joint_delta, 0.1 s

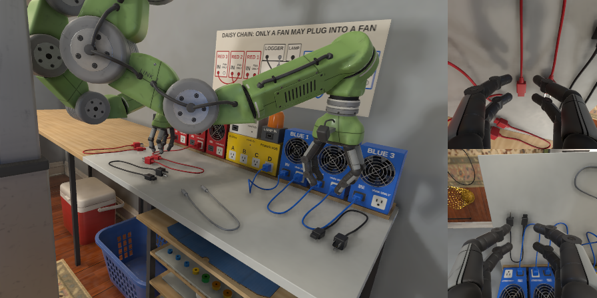R joints 44 -26 78 65 122 150 -14, 369 -455 154, 9 0 -100, 0 100 0, 37, tips 18 -26 147, 18 27 147, -18 26 147, -18 -26 147. L joints 3 -19 47 82 119 144 137, 432 233 53, -2 7 -100, -95 -33 -1, 34, tips 18 25 147, 18 -25 147, -18 -25 147, -18 25 147. Torso joints 750. Base. Camera -188 -612 344, 74 62 -26, 65 -75 9

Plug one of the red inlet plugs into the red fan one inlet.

R500500500499499499500501t500500500i500500500m500500500r500500500 L500503494501504494505501t500500501i500500500m500500500r500500500 B500500500
